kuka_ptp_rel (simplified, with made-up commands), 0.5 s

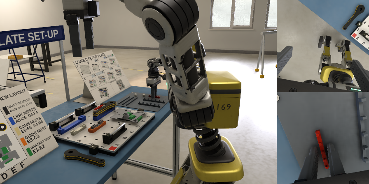R joints 74 117 -94 90 -82 72 -4, 167 -645 878, 0 0 -100, 41 91 0, 19. L joints -14 147 52 80 -34 114 -143, 334 226 1313, 0 0 -100, 0 -100 0, 110. Torso joints 389. Base. Camera 150 864 1403, 7 -95 -31, -100 -6 -4

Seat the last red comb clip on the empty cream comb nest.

R: PTP_REL {A1 -0.13, A2 0.29, A3 1.02, A4 0.17, A5 0.06, A6 0.89, A7 0.01}
R: GRIP(0.0)
